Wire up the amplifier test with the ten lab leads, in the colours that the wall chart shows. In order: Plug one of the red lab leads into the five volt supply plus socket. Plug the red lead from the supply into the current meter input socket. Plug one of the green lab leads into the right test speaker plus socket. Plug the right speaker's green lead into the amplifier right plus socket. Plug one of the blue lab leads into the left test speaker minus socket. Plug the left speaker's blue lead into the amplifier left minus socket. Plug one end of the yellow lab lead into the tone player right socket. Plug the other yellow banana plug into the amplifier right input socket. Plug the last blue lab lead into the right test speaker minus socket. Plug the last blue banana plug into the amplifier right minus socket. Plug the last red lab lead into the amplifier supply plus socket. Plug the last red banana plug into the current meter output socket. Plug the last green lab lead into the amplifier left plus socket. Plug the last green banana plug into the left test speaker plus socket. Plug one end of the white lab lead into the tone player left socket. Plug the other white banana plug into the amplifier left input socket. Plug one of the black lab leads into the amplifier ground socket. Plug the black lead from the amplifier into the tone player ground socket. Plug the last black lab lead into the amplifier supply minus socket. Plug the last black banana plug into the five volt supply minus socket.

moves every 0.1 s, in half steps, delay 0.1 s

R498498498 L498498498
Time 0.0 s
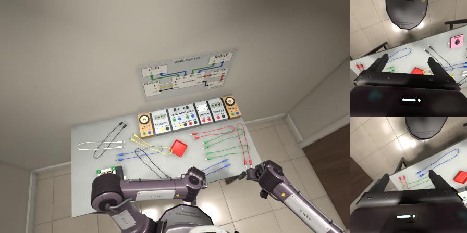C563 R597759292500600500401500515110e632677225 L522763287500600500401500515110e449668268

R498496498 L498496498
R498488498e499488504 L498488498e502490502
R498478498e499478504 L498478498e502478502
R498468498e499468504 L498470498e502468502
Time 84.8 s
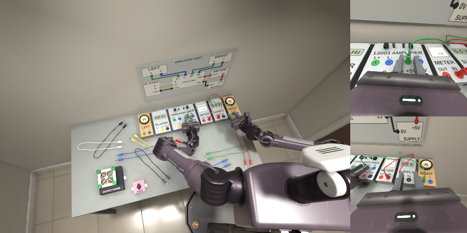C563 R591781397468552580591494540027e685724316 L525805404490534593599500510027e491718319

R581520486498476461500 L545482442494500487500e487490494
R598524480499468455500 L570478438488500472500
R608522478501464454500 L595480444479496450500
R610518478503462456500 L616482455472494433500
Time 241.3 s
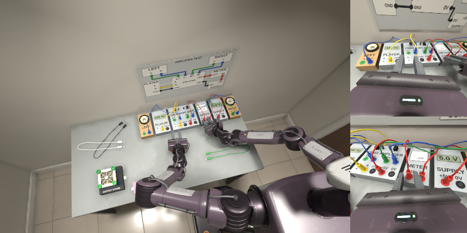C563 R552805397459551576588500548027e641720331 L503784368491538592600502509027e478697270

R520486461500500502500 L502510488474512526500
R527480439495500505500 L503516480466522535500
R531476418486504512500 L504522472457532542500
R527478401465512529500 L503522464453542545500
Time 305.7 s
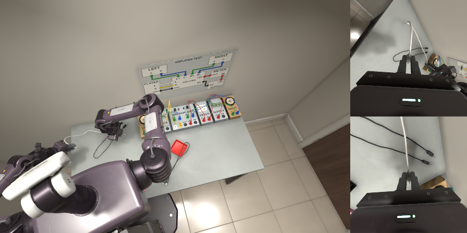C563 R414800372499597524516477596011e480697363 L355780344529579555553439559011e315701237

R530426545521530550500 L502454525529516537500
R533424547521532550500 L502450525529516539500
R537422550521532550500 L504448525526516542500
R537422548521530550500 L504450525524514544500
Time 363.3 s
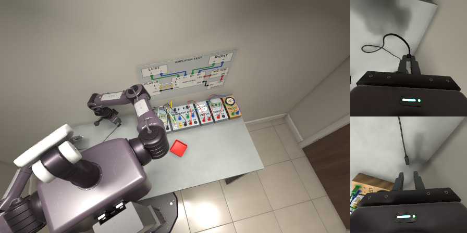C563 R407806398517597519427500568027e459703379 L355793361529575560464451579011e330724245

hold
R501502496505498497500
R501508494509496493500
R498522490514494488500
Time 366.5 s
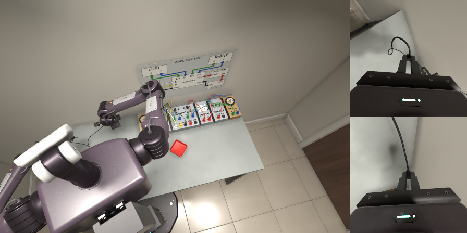C563 R407795395489588546468452582011e481700383 L351777356515575565531434569011e323712237

R517412496493552574500 L482442483510530556500
R516412498489550573500 L480444485507526560500
R516412500487546571500 L480444487505522559500
R516414500484542568500 L480446487503520559500
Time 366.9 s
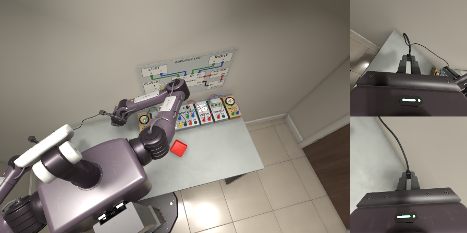C563 R410775394462576553530456584011e509694380 L347765352498573569571453552011e320704233

R512420500484532566500 L482448487502518555500
R510426501485522560500 L484454487498516550500
R508436503491512547500 L485464490496512540500
R504452503501500531500 L489472494498506528500
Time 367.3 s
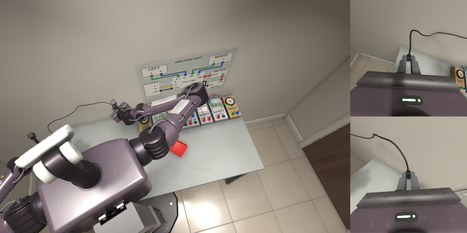C563 R413757395443559557566491575011e528690371 L342754349478567571591487540011e319700230

R500470500508494517500 L493482495500502516500
R500484500505494509500 L497492495
R500492498503496505500 L498496498
hold
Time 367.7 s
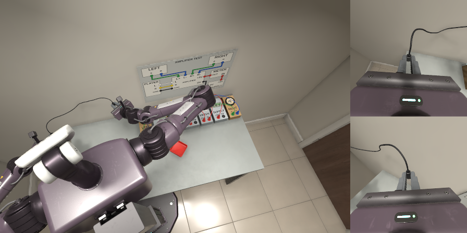C563 R414750395433548557565500576011e533688367 L340750349471564571593500537011e319699230

L502498498
hold
hold
hold
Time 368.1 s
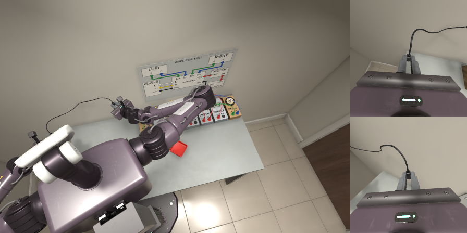C563 R414749395433547557565500576011e533688367 L340749349471564572593500537011e319699230

hold
R499500496 L499500496
hold
hold
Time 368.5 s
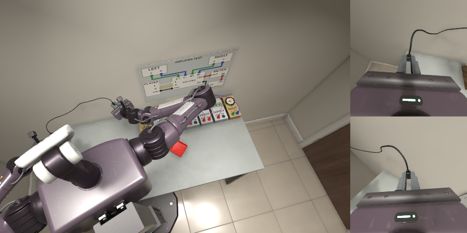C563 R414749395433547557565500576011e533688367 L340749349471564572593500537011e319698230

hold
L502498498
hold
B499498499
B497493497
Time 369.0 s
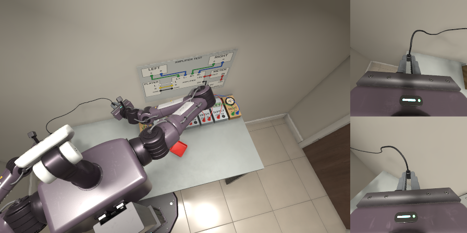C563 R414749395433547557565500576011e533688367 L340750349471564572593500537011e319698230

B493486493
R508498499500500502500 B489478489
B485470486
R510500500 B482463483
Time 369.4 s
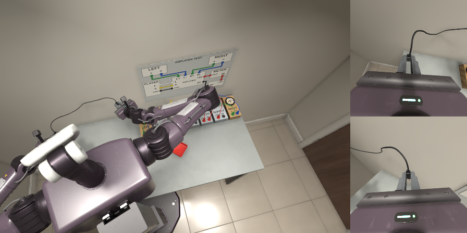C563 R421749396434547559566500575011e542688366 L347750351473564572594499535011e325698233

B479458480
B477453477
B474449475
B472445473
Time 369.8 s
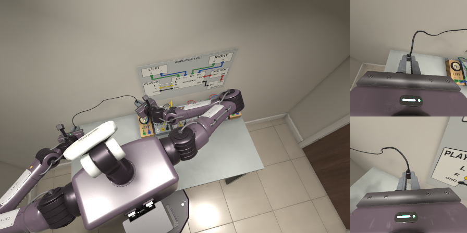C563 R446750399437546562570500571011e568688362 L370749358477564573595500530011e343698242

B471443471
B470441470
B469439470
B468438470
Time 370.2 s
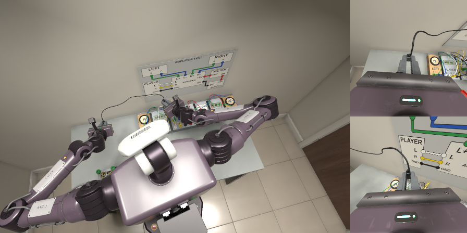C563 R485749401442546567576500565011e604688353 L405749366483564575598500522011e370698253

B469439471
B470441471
B472444472
B473448474
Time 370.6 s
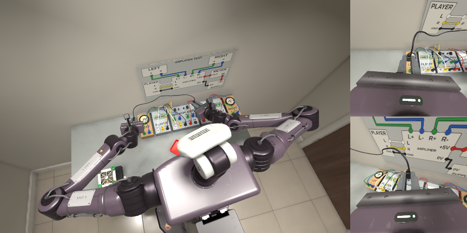C563 R528750399449546572582500558011e641688340 L446749371490564576599500513011e399698263

B476452477
B479457479
B482463482
B484469485
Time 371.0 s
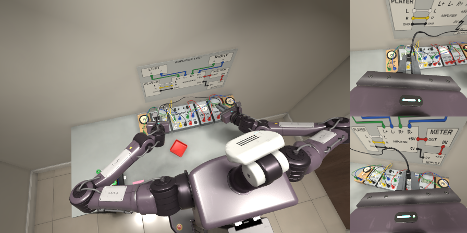C563 R564750394454546576586500551011e670688327 L480749373496564577600500505011e423698268

B488476488
B492483491
B495490495
hold
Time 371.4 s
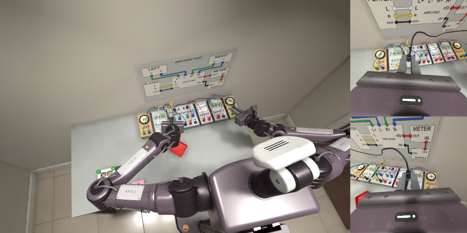C563 R584750390458546578588500547011e685688320 L498749373499564577600500501011e436698270

hold
hold
hold
hold
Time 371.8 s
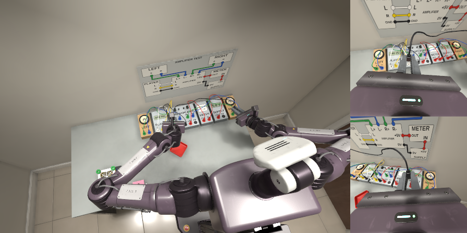C563 R585750389458546578588500547011e686688319 L500750373500564577600500500011e437698270

hold
hold
hold
hold
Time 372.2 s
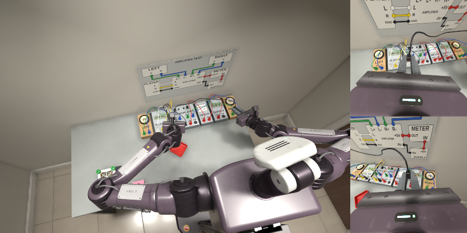C563 R586750389458546578588500547011e686688319 L500749373500564577600500500011e437698270

R497498510 L498504516
R494498525 L499508536
R489500547 L499514563
R486502565500502500500 L499520585
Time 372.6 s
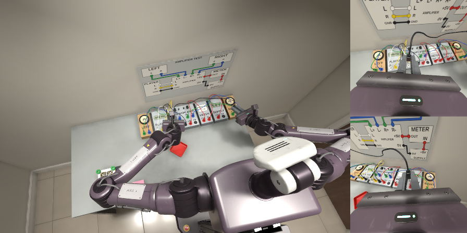C563 R585749392458546578588500547011e685689320 L500750377500564577600500500011e438701273

R482502582 L501528603
R479506596500502500500 L505532614
R478510606500502500500 L517536614
R478516608500504500500e442512562 L531540600
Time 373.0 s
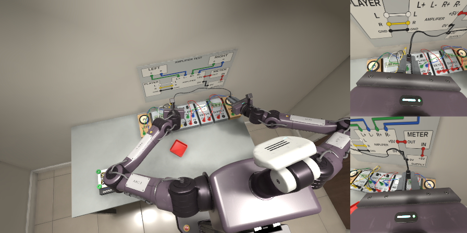C563 R581751410459546579589500546011e679691330 L500757399500564577600500500011e446712288

R483532599500504500500 L558544559
R490544581500504500500 L579548512
R500550540500506500500 L589546463
R508550499 L586544426
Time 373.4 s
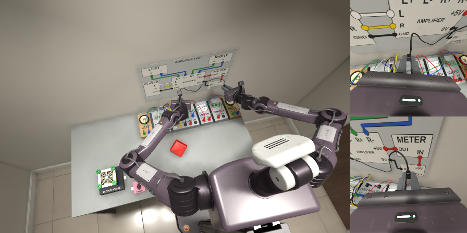C563 R577758433462547580590501543011e667695342 L512767414500564577600500500011e458719301

R516552464502504498500 L580546409
R521552444502504500500 L572552410
R525554431500504500500 L561566430
R527550425500504500500 L547576457
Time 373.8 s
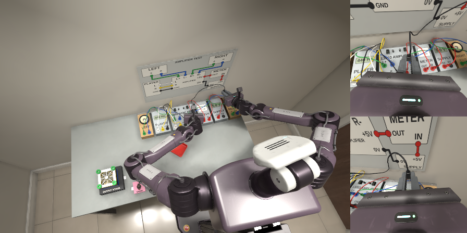C563 R580770428464546581592500540011e666700340 L530778396500564577600500500011e460723300

R523542429 L528574488
R519530440500502500500e510506487 L513564510
R512518457 L504546515
R506508475500502498500 L498530514
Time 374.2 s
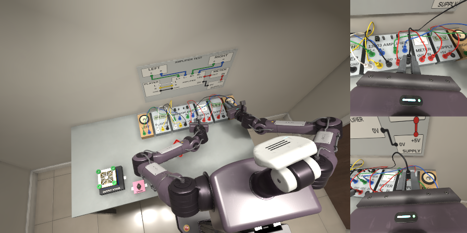C563 R585779413466547582592500538011e670703336 L538794392500564577600500500011e467727304

R502504484 L497516510
R500500490 L497506504
L498502500
R499500496
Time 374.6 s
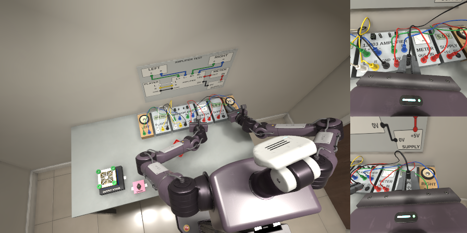C563 R587781410467547582593500537011e671703335 L537799395500564577600500500011e470728305

hold
hold
hold
hold
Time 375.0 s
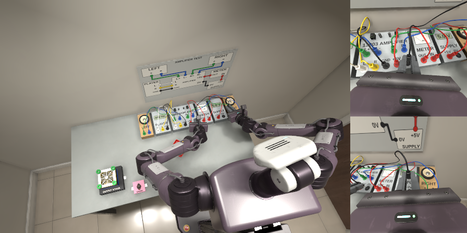C563 R587781410467547582593500537011e671703335 L537799395500564577600500500011e470728305

hold
R498496498 L498498500
hold
L498496498
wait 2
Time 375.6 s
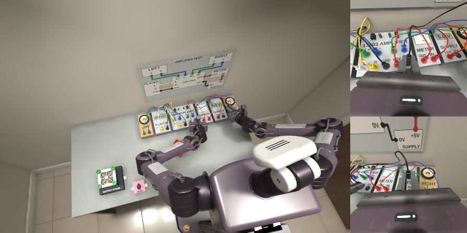C563 R586781410467547582593500537011e671703335 L537799395500564577600500500011e470728305

L498506498
L498514498
L499514496
L501510496
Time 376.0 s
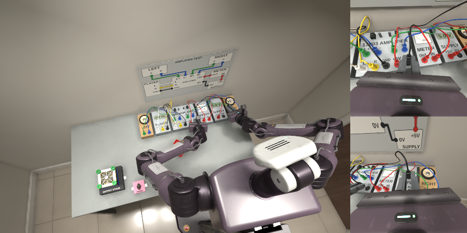C563 R586781410467547582593500537011e671703335 L537801395500564577600500500011e470728305

L501508496
L498510498
L498510498
L498510498
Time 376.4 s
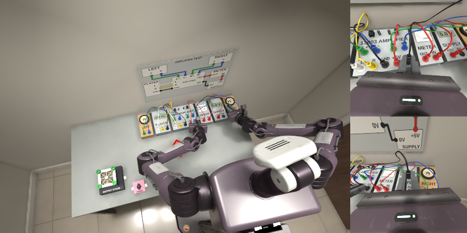C563 R586781410467547582593500537011e671703335 L537803395500564577600500500011e471729305

hold
hold
hold
L498512498
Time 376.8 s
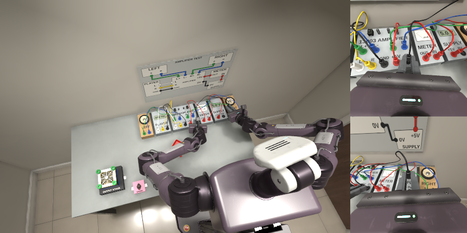C563 R586781410467547582593500537011e671703335 L537804395500564577600500500011e472729305

L498520498
L498524498
L498528498
L498524498
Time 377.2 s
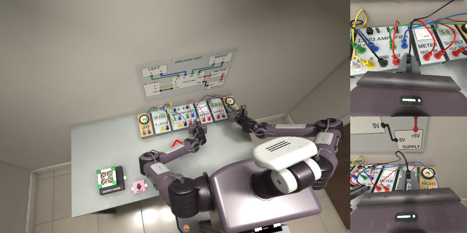C563 R586780409467547582593500537011e670703335 L537806395500563578600500501011e473730305

hold
L498524498
hold
hold
L498514498
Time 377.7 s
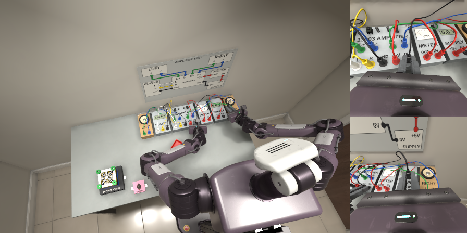C563 R586780409467547582593500537011e670703335 L537807395499562578600500501011e474730305

L498506498
L498500498
L498496498
hold
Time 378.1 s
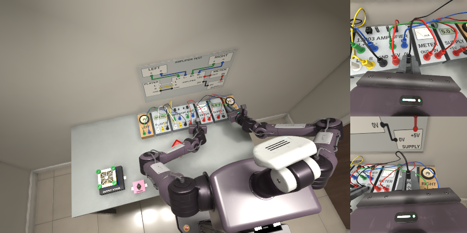C563 R586781410467547582593500537011e670703335 L537807395500564577600500500011e473730305

L498494498
hold
hold
L498494498500500500516
R499498496
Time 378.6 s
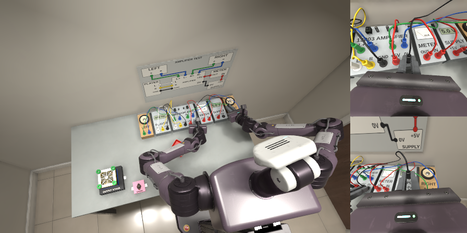C563 R587781410467547582593500537011e671703335 L537807395500564577600500500011e473730305

hold
hold
hold
hold
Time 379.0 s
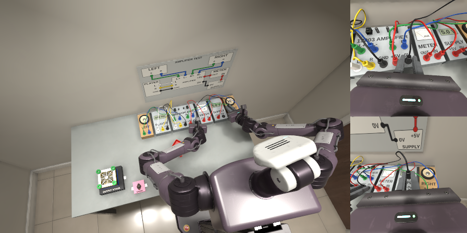C563 R587780410467547582593500537011e671703335 L537806395500564577600500500027e473730305

L499500492
L500498484
L499492467
L499484451
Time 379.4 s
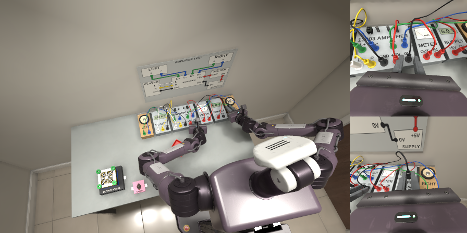C563 R586781410467547582593500537011e671703335 L537806393500564577600500500027e472730304

R499502494 L497468439
R500508488 L494450430
R502524476 L491432442
R504542460502502502500 L486416470
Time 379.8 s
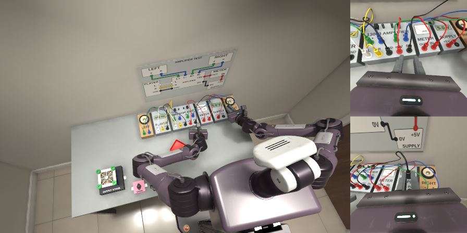C563 R586781409467547582593500537011e670704334 L537800383500564577600500500027e465726301

R503554466 L488420488
R497558493500502500500 L492446489
R494550513 L494472487
R494536515 L497488491
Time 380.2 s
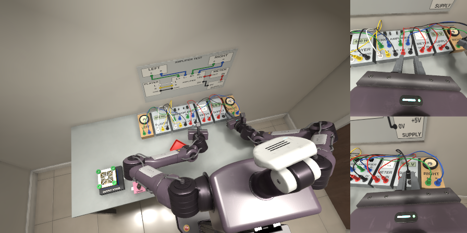C563 R587793404468546583593500536011e667710334 L534783376500564577600500500027e457721298

R496522512
R497510506
R500502502
hold
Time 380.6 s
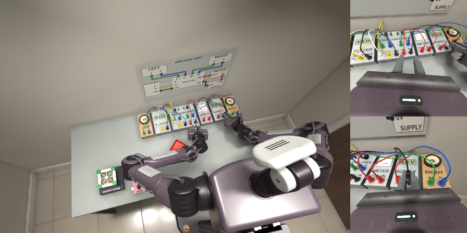C563 R586799407468547582593500536011e663714335 L534782375500564577600500500027e456720298

hold
hold
hold
R500500498
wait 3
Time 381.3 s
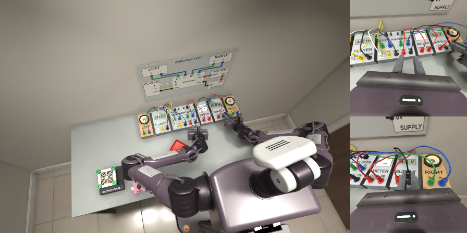C563 R586799407468547582593500536011e663714335 L534782375500564577600500500027e456720298

hold
hold
L500500498
hold
hold
L501498496
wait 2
R500504498
R500510498
R498512498
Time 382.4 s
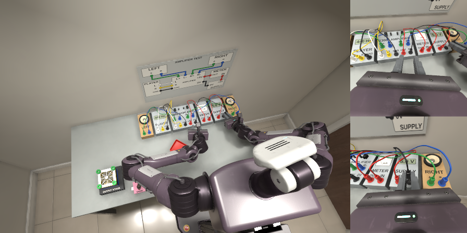C563 R586800407468547582593500536011e662714335 L534782375500564577600500500027e457720298

R500510498
R500508498
R499510496
R499510496
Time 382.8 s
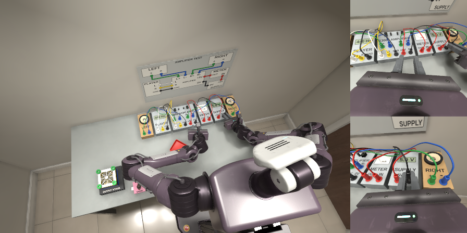C563 R586803407468547582593500536011e661716335 L534782375500564577600500500027e457720298

R500508498
hold
hold
R500514498
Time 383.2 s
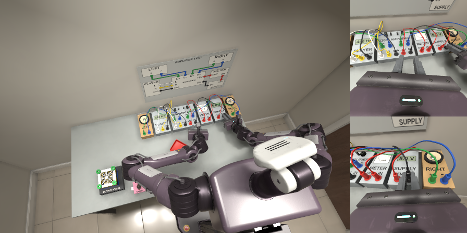C563 R586804407468546583593500536011e660717335 L534782375500564577600500500027e457720298

R498522498 L500500498
R498524498
R498528498
R500524498
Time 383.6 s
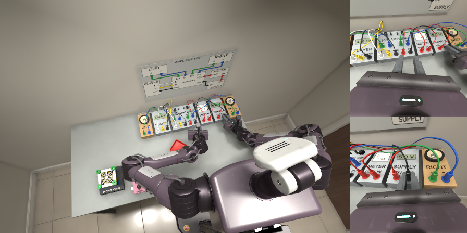C563 R586807407468545583593500536011e658719335 L534782375500564577600500500027e457720298

R500522498
hold
hold
R500512498e495496507
R500504498
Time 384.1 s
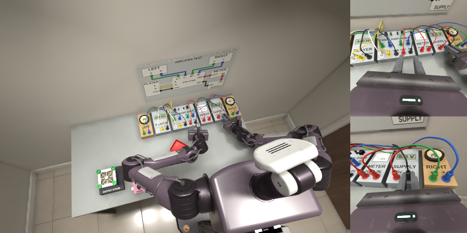C563 R586807407468545584593500536011e658719335 L534782375500564577600500500027e457720298

R498498498
R498494498
hold
hold
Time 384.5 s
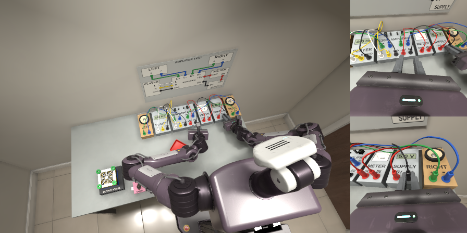C563 R586807407468547582593500536011e658718336 L534782375500564577600500500027e457720298

hold
hold
R498494498502500500516
hold
hold
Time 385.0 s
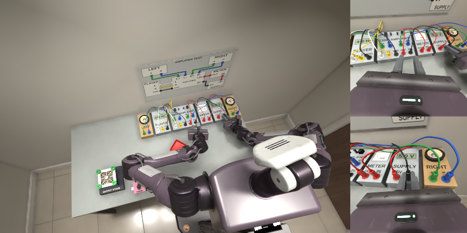C563 R586807407468547582593500536011e658718336 L534782375500564577600500500027e457720298

hold
hold
hold
hold
